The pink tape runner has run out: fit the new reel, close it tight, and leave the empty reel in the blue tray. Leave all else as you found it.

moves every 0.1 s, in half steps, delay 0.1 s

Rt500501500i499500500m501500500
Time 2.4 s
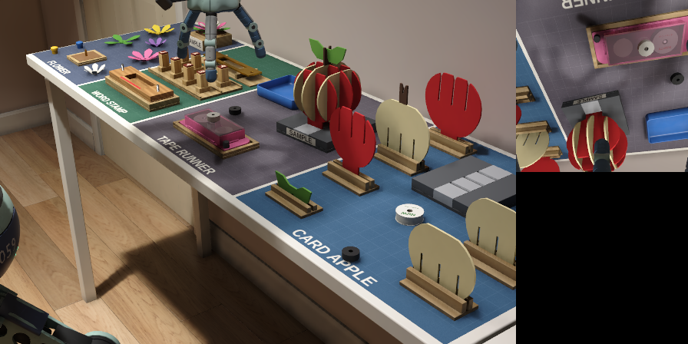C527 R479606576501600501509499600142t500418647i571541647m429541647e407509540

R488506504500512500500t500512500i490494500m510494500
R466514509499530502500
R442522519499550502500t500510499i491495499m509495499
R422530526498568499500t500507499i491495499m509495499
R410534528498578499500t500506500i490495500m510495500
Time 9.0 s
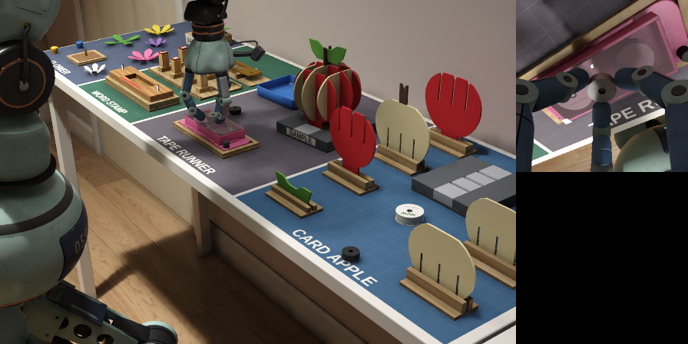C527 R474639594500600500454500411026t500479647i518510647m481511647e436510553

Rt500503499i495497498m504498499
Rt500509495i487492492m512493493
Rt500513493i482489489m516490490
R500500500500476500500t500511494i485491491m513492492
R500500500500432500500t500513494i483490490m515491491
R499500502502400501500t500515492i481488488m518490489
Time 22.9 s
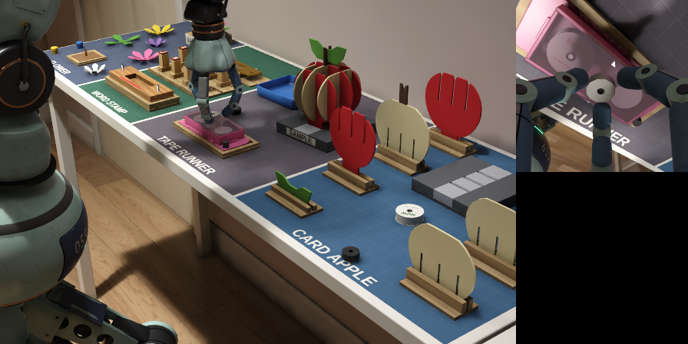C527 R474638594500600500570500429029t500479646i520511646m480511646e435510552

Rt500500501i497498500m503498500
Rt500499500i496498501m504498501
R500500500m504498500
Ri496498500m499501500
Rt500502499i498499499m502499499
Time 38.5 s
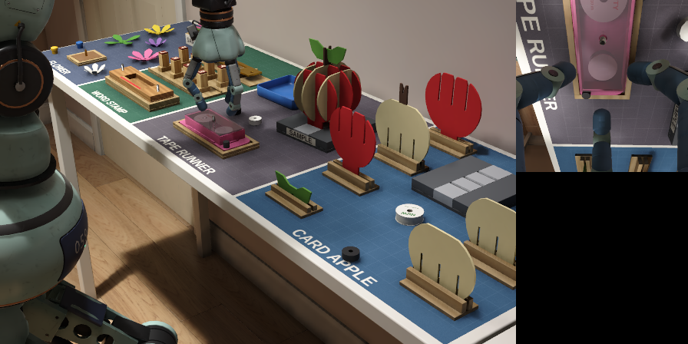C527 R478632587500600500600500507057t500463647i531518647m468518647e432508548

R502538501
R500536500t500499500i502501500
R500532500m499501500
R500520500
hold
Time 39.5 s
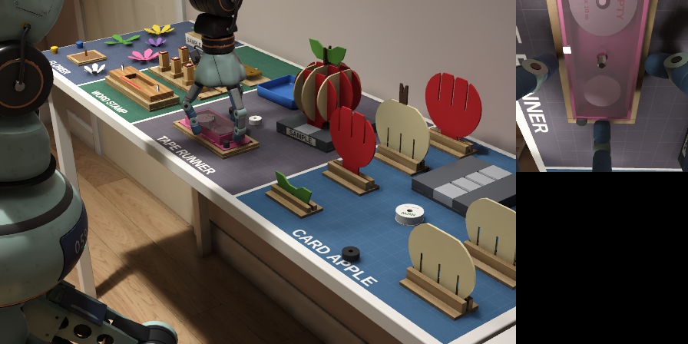C527 R479643587500600499600500507077t500454647i540523647m460523647e439511552

Rt500505500i496498500m504497500
Rt500507500i493496499m508496499
Rt500504500i496498500m504498500
Rt500504499i494497499m506497499
Rt500510497i487492496m513492496
Rt500516496i480488493m520488493
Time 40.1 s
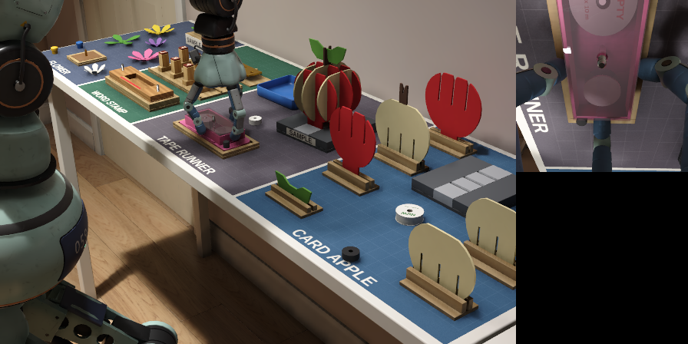C527 R479643587500600499600500507063t500460647i535520647m466520647e439511552

hold
R500490500500502500500
R500472500500506500500t500514496m518490494
R505454489500524500500i482489494m517490494
R514444471500552500500
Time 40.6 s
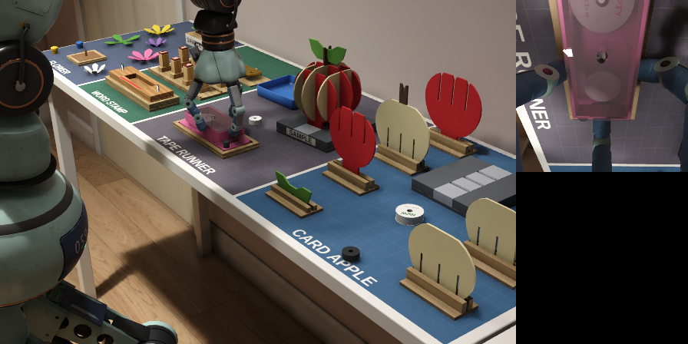C527 R479640587500600499600500505060t500462646i533519646m467519646e437510551

R527452446501570498500
R538472425500574500500
R544490415500570500500
R546498411498566499500
R545510413498570499500
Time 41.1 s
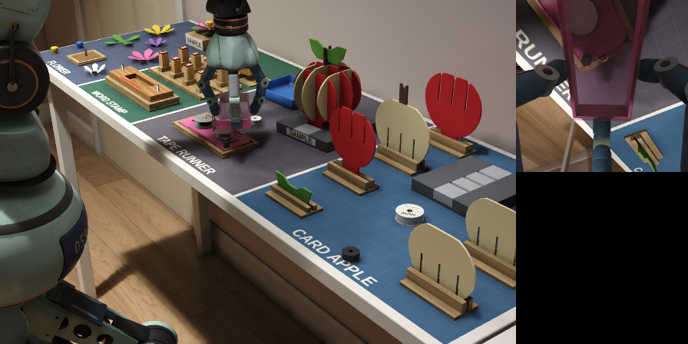C527 R487630572500600501586500449060t500462646i533519646m468519646e432507543

R541528422498576499500
R531542441498570499500
R516546468498554499500
R505536489498534499500
R501516498498514499500
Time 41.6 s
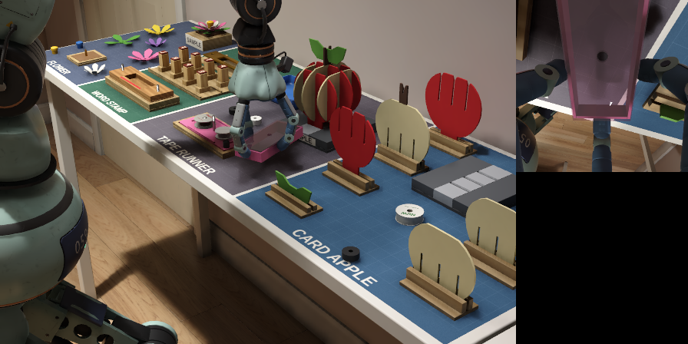C527 R496638554500600500539501408060t500462646i533519646m468519646e440511541

R500504500
hold
hold
R500512500
R500524500
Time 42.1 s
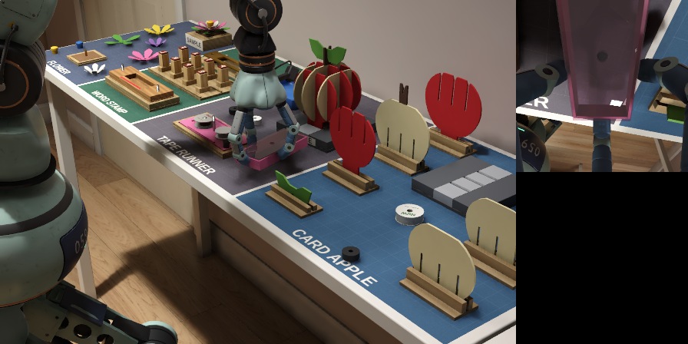C527 R496640554500600500533500406060t500462646i533519646m468519646e442511541

R500530500
R500526500
R498516499
hold
hold
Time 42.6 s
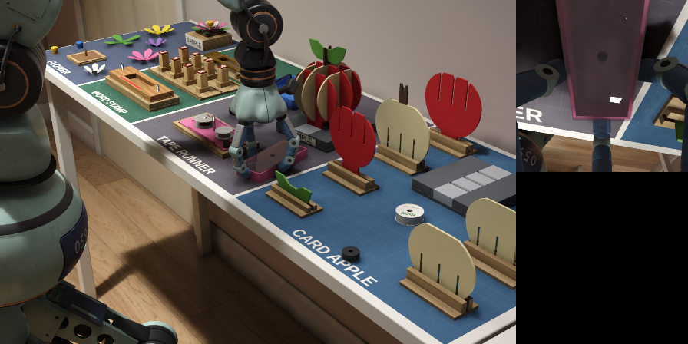C527 R496646554500600500533500406060t500462646i533519646m468519646e446514542

hold
Rt500507499i491494498m509495498
Rt500501500i499500500m501500500
Rt500498500i502501500m498501500
Rt500496500i503502500m497502500
Rt500493500i506503500m493504500
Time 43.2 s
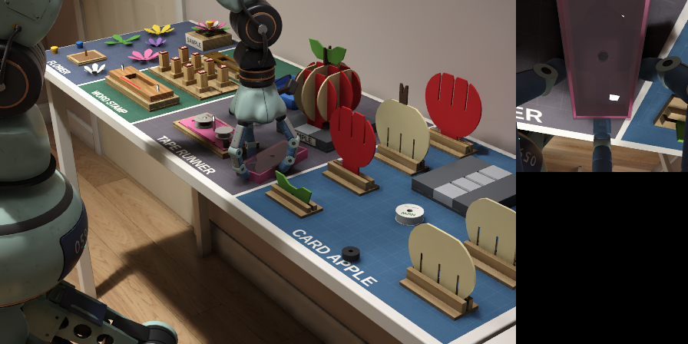C527 R496646553500600500533500406065t500460646i535521646m466520646e446514542

Rt500493500i506503500
Rt500496500i503502500
hold
R500490500
R500470500
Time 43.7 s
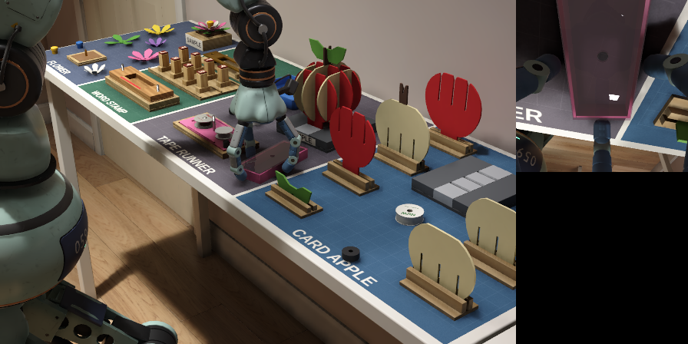C527 R496646553500600500533500406077t500453646i540524646m460523646e446514542

R497450507500498500500
R490432520500492500500
R476436542500488500500
R463460569500486500500
R454482585500486500500
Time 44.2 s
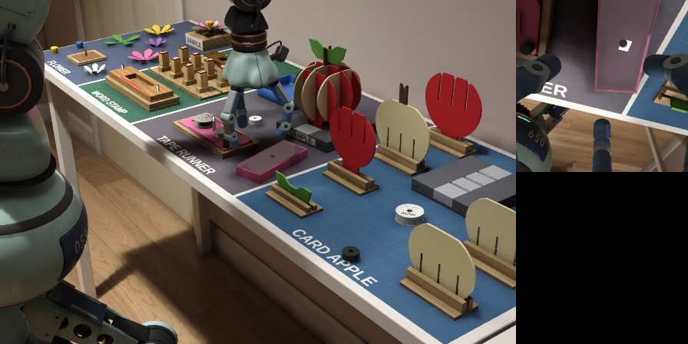C527 R492632560501600500539499408078t500453646i540524646m459523646e435508541

R449492591500488500500
R448498593501488503500
R448502593501488503500
R450502594502488501500
R451502590502488501500
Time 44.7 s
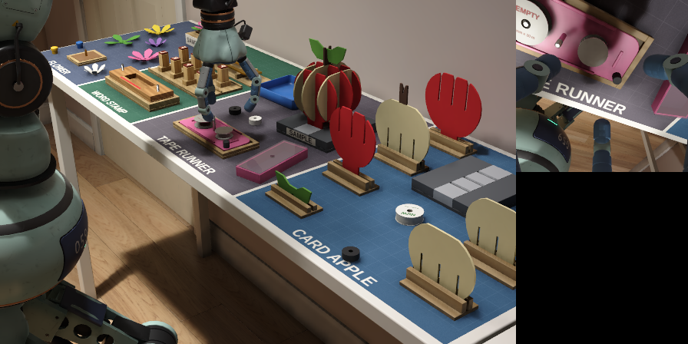C527 R478630585500600499550499413078t500453646i540524646m459523646e430507545

R455502581502490501500
R466502560502494501500
R480502537502496501500
R491500516
hold
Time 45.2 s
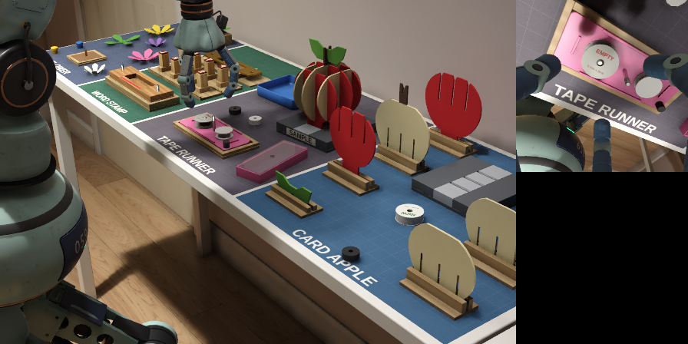C527 R469631601500600499556499417078t500453646i540524646m459523646e431508552

R500500500
hold
R502510501t500511500i491494500m509494500
R501528503t500504500i495497500m505497500
R501542503t500503500i497498500
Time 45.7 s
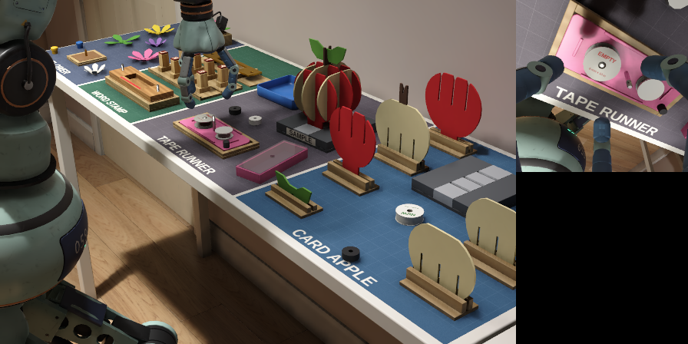C527 R469632601500600500556500417068t500459647i536521646m463521647e431508552

R499542502t500505500i496497500m504498500
R500538500t500505500m504498500
R500534500t500501500i499499500m501500500
R500526500t500506499i492495498m509495498
R500512500t500501500i499500500m501500500
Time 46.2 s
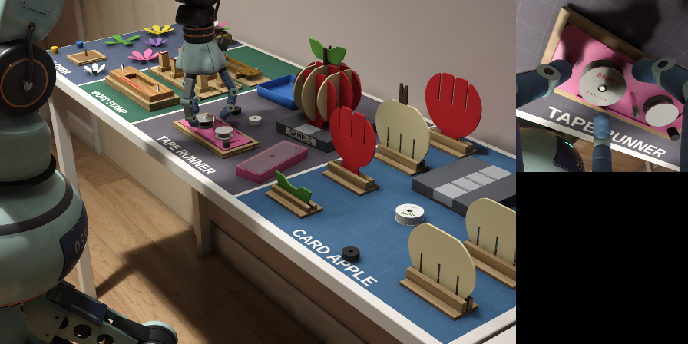C527 R469643602500600500556500417059t500463646i532518646m467519646e437512558

Rt500506498i493496498m507496498
Rt500498501i502501501m498501501
Rt500498501
Rt500503501i498499501m502499501
hold
Rt500505500
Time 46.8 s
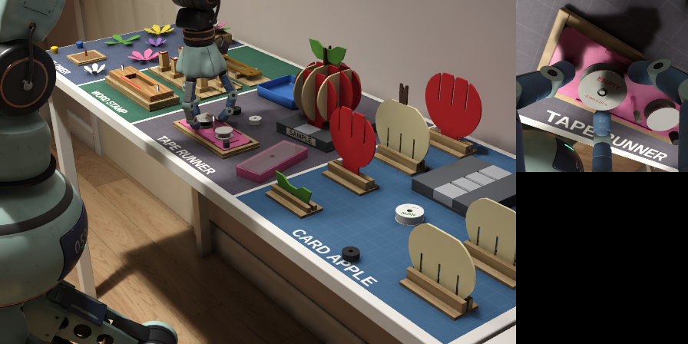C527 R469643602500600500556500417049t500467647i528516646m472516646e438512559

Rt500505500i496498500m504498500
Rt500505500i496498500m504498500
Rt500505500i496498500m504498500
Rt500501500i496498500m499500500
Rt500503499i497498499m503498499
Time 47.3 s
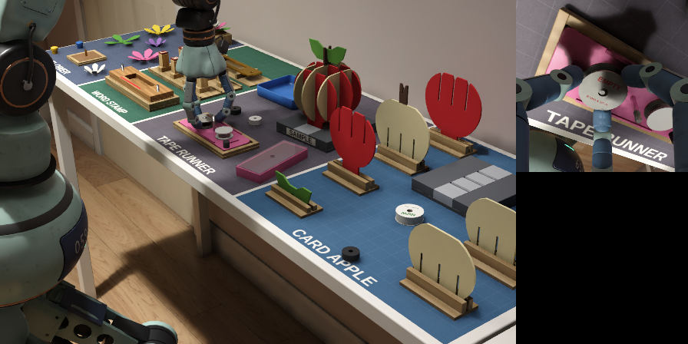C527 R469643602500600500556500417038t500474647i523514647m476514647e438512559

Rt500507497i492495496m509494496
Rt500508497i491495496m512493496
R500490500
R500472500t500506498m508496497
R506456507500504500500i493497498
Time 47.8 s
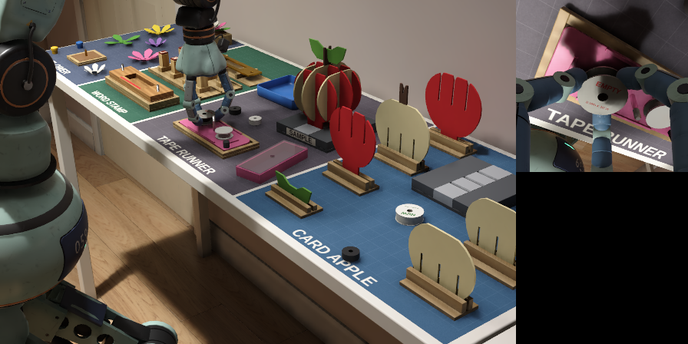C527 R469642602500600500556500417031t500477645i520511645m479512646e437512558

R519446517500512500500
R536452533500518500500
R559468551500520500500
R573488565500520500500
R575498568500518500500
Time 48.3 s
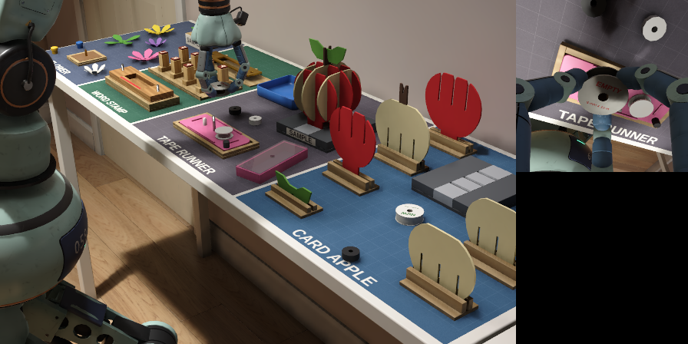C527 R478631611500600500544500410031t500478645i520511645m479512646e436511557

R576500567500518500500i492497497m508495497
R574502566500520500500t500506498i490496496m510494496
R575502568501520498500t500508497i489495495m511493495
R574500566501518498500m512493495
R576500567501518498500
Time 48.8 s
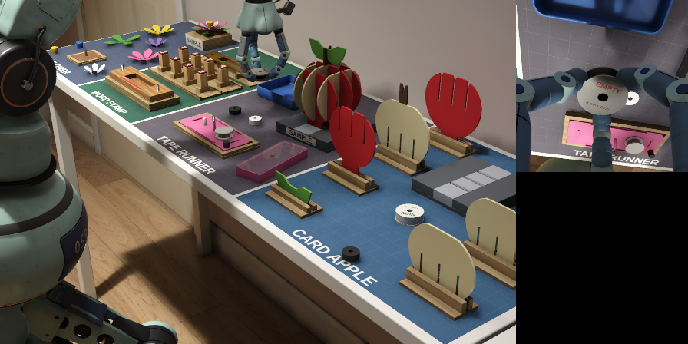C527 R499631629499600500527500404030t500478645i520511645m479512646e449523571

R573502565501518498500
R563502557501516498500
R548500542501512498500
R530498526501508498500
R512500512t500506498i491497497m510494496
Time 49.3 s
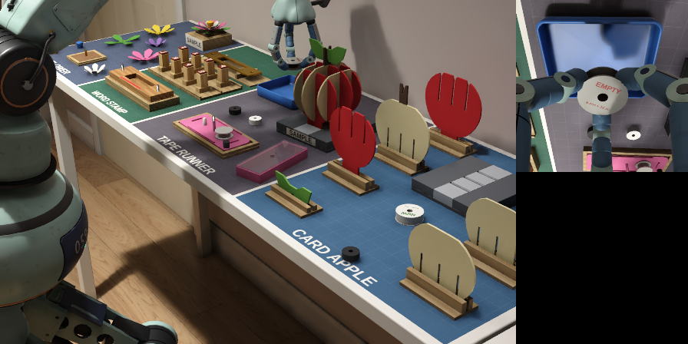C527 R515631644499600499513499401030t500478645i520511645m479512646e459539584

R501500503t500505499i493498498m508496497
hold
Rt500505498
R499510502
R501526503
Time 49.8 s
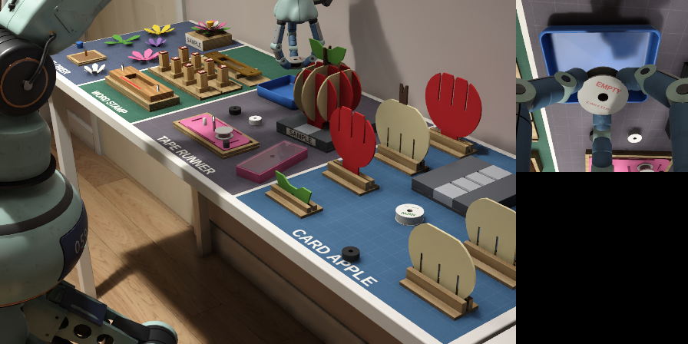C527 R516631645500600500513500401030t500478646i520511645m479512646e459541585

R501540503
R499542502
R499540502
R499536502
R500534500
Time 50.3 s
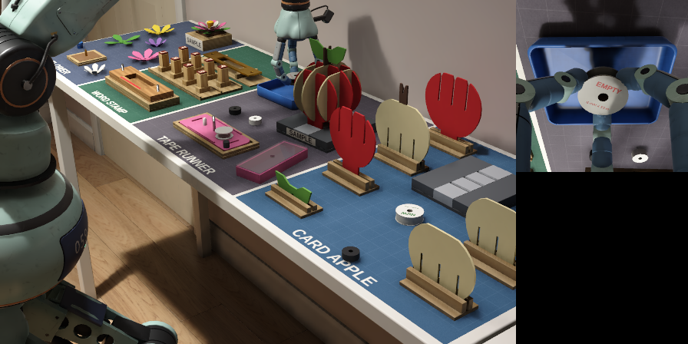C527 R516641645500600500513500401030t500478646i520511645m479512646e461545587

R500530500
R500524500
hold
hold
hold
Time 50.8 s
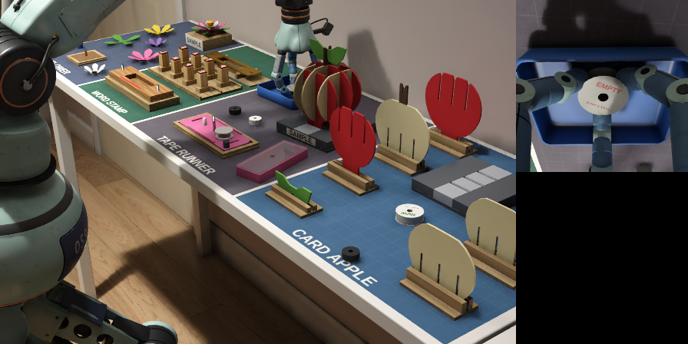C527 R516647645500600500513500401030t500478645i520511645m479512646e462548588

Rt500503499i495498499m506496498
Rt500501499i498499499m502499499
Rt500499500i501500500m499501500
Rt500497500i503502500m497502500
Rt500495500i504503500m496502500
Rt500490500i508505500m492504500
Rt500492501i507504501m494503501
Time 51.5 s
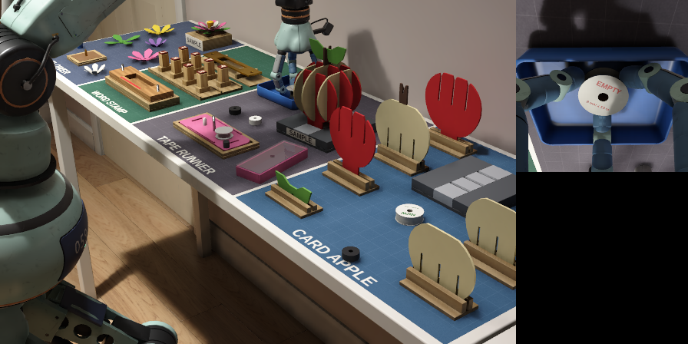C527 R516647645500600500513500401039t500473646i523513645m475514646e462548588

hold
R500498500t500498501
R500482500t500498500
R500462500t500499500
R500440500
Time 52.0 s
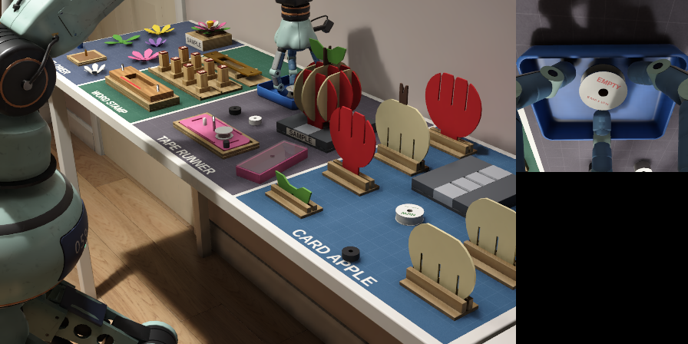C527 R516644645500600500513500401052t500466646i529516646m471517647e462547587

R500422500
R500408500
R500398500
R499394497500502500500
R500394494
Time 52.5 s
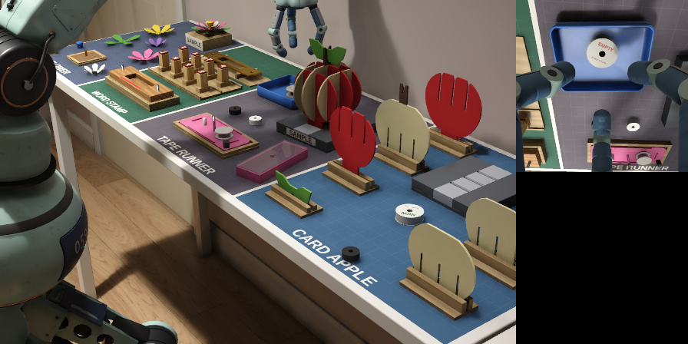C527 R516620645500600500512500401052t500466646i529516646m470517647e458539584

R507400479
R513406460
R519430434
R523454414
R526478402499502502500
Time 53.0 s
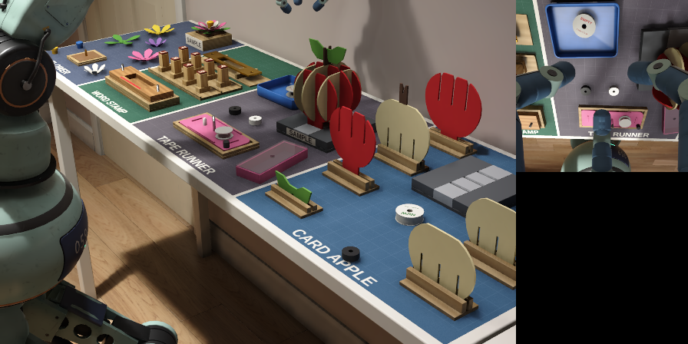C527 R519597634501600500512500401052t500466646i529516646m470517647e455531577

R527492399
R527498399
R528500397
R526500396
R529500395
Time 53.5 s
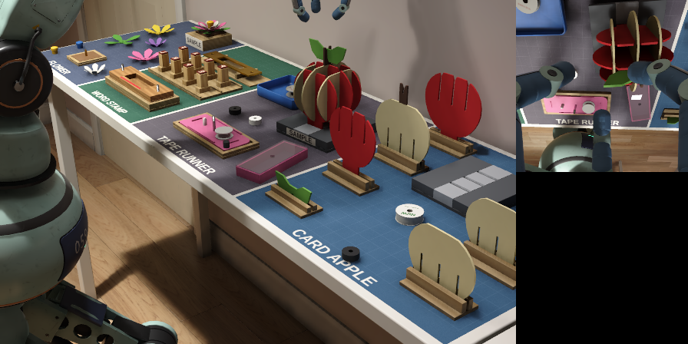C527 R527595606500600500511500401052t500466646i529516646m470517647e454523562

R527500399
R528500397500502500500
R527500399
R527500399
R527500399
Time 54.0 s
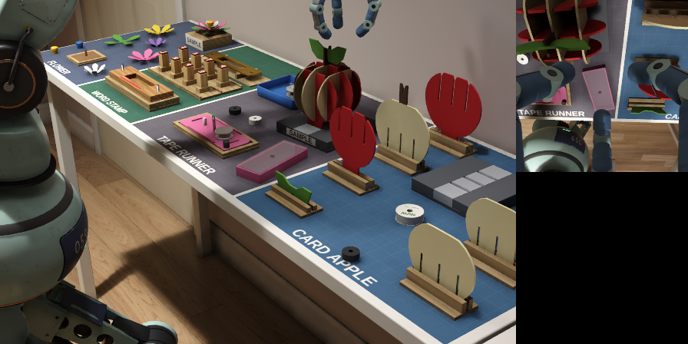C527 R535595578500600501510501401052t500466646i529516646m470517647e454520551

R527500399
R528500397
R528500397
R527500399
R527500399
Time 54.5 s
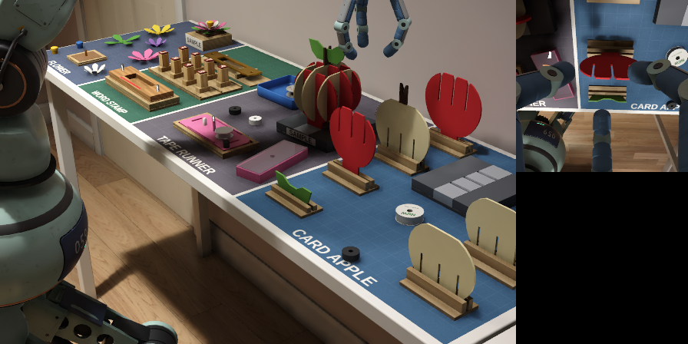C527 R543595550500600501510501401052t500466646i529516646m470517647e457521542

R526500396500502500500
R527502399
R527510399
R526524402
R522550416
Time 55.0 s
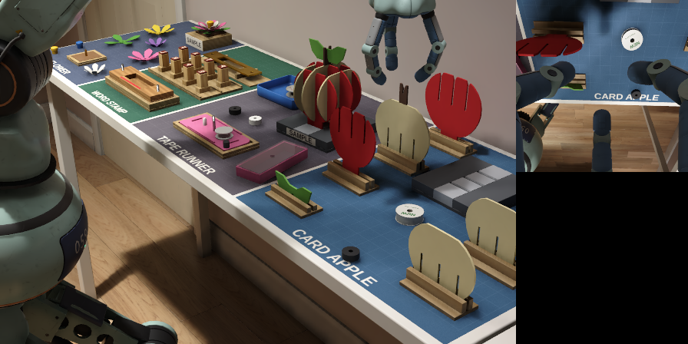C527 R550597522500600501509501400052t500466646i529516646m470517647e464527532

R518572436498502499500
R512590462
R505602483
R500602494
R501596498
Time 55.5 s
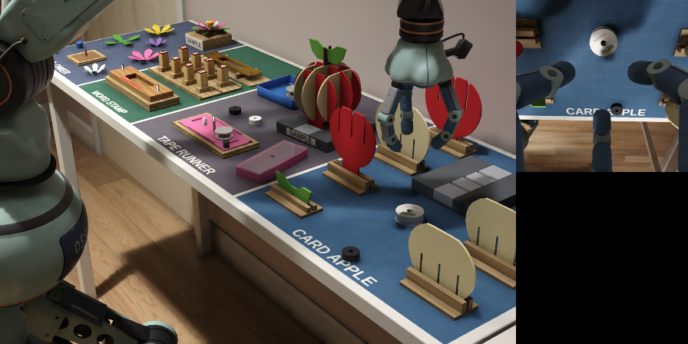C527 R554619510500600500508500400052t500466646i529517646m470517647e471536525

R500576500
R500552500
R499524502
hold
R500500500
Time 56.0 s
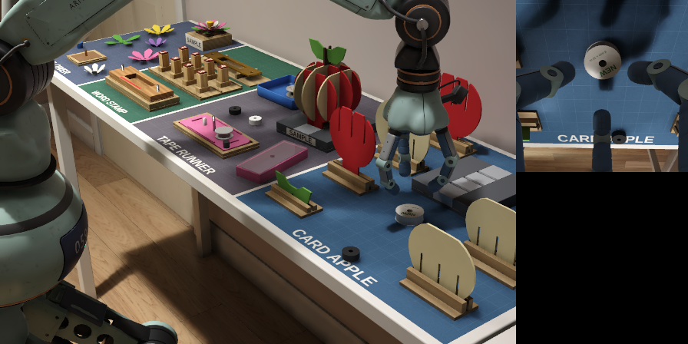C527 R554634510500600500508500400052t500466646i529517646m470517647e474540525

hold
hold
hold
R502518501t500498500i502502500m498501500
R502538501
R502544501
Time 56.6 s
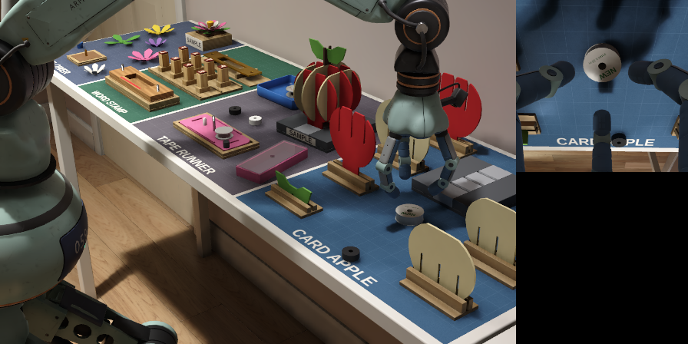C527 R554637510500600500508500400054t500465646i530517646m470517647e475541525

R502540501
R500536500
R500532500
R500520500
hold
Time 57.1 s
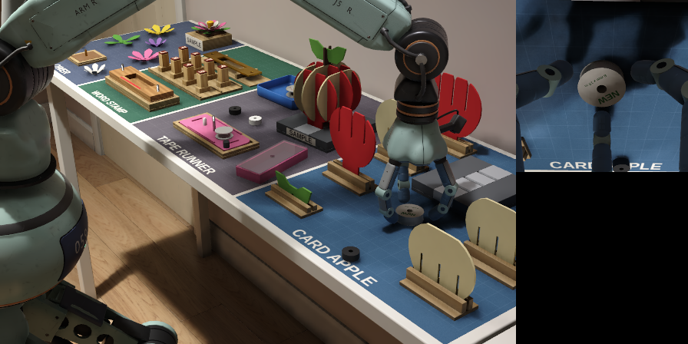C527 R554647510500600500508500400056t500464646i531518646m469518647e477546524

hold
hold
Rt500510500i491495500m505497500
hold
Rt500505500i496497500m505497500
Rt500503500i497498500m505497500
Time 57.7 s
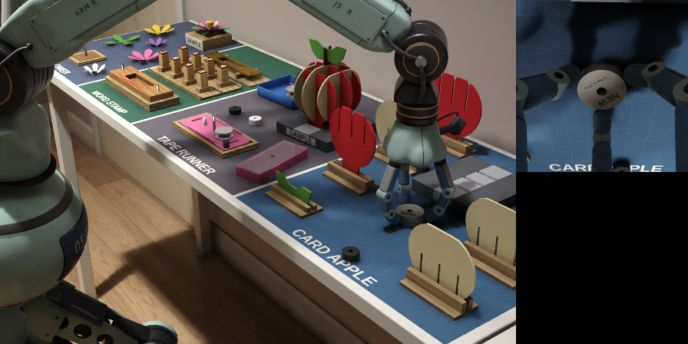C527 R554647510500600500508500400042t500472646i524514647m473516647e478546524

Ri497498499m503498499
Rt500507498i491495497m508495497
Rt500511496i487492494m512493494
Rt500511496i487492495m513493495
R500488500i489493495m512493495
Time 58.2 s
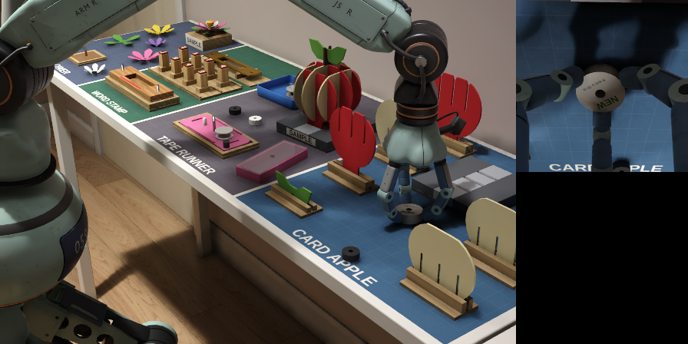C527 R554647510500600500508500400035t500474646i521512645m477513646e478546524

R500468500500498500500
R500442500500492500500
R498418499500484500500
R484410506500476500500
R460414518500470500500
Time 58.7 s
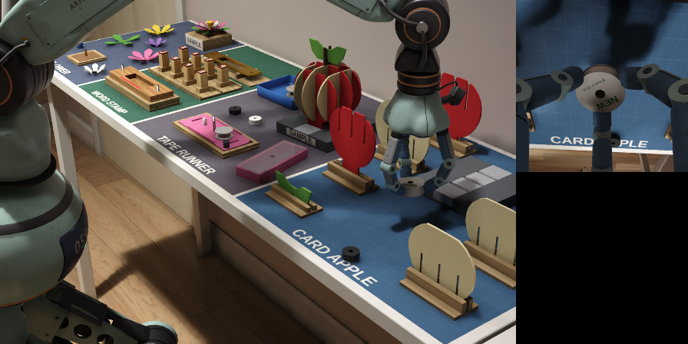C527 R554632510500600500517500401035t500474646i521512646m477514646e474541525

R434436529500468500500
R414468535501470503500
R402490543501472503500
R403498546499474502500m510492496
R402500552499476502500
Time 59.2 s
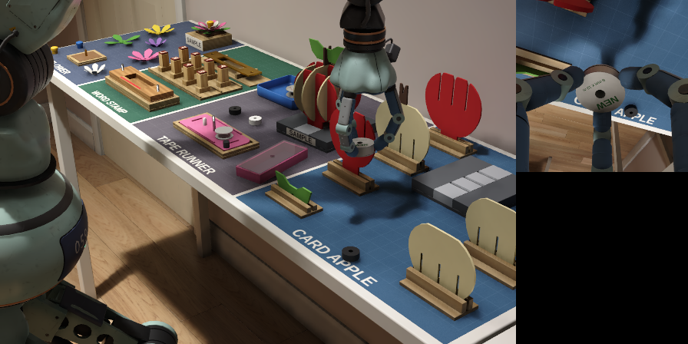C527 R533621519501600500544500410035t500474646i521512646m477514646e458522530

R407500561502478501500
R414500570502484501500
R422500578
R432500584
R438500591
